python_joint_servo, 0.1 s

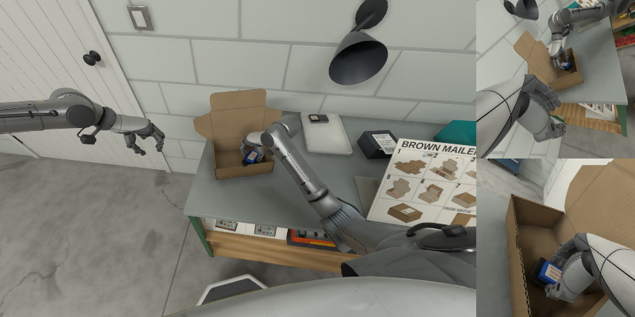R joints 20 20 -15 105 37 -81 -15, 621 -193 814, 0 0 -100, 73 69 0, 43, tips 14 21 134, 26 80 136, 7 80 135, -11 44 65. L joints 82 67 -92 113 104 -33 -21, 609 177 964, 0 0 -100, -29 96 0, 34, tips 14 -25 134, 25 -76 136, 7 -76 135, -11 -43 72. Torso joints 750. Base. Head -13 51. Camera 130 -17 1442, 61 -14 -78, -23 -97 0
right.servo_j([0.341, 0.344, -0.255, 1.836, 0.637, -1.407, -0.261])
right.gripper.move(0.043)
right.move_thumb(0.014, 0.021, 0.134)
right.move_index(0.026, 0.080, 0.136)
right.move_middle(0.007, 0.080, 0.135)
right.move_ring(-0.011, 0.044, 0.065)
left.servo_j([1.438, 1.173, -1.610, 1.964, 1.812, -0.582, -0.366])
left.gripper.move(0.034)
left.move_thumb(0.014, -0.025, 0.134)
left.move_index(0.025, -0.076, 0.136)
left.move_middle(0.007, -0.076, 0.135)
left.move_ring(-0.011, -0.043, 0.072)
torso.move(0.750)
base.move(0.000, 0.000, 0.000)
head.move(-0.228, 0.890)

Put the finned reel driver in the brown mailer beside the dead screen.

right.servo_j([0.353, 0.349, -0.250, 1.860, 0.644, -1.435, -0.243])
right.gripper.move(0.042)
right.move_thumb(0.014, 0.022, 0.134)
right.move_middle(0.007, 0.081, 0.135)
right.move_ring(-0.011, 0.043, 0.071)
left.move_thumb(0.015, -0.025, 0.134)
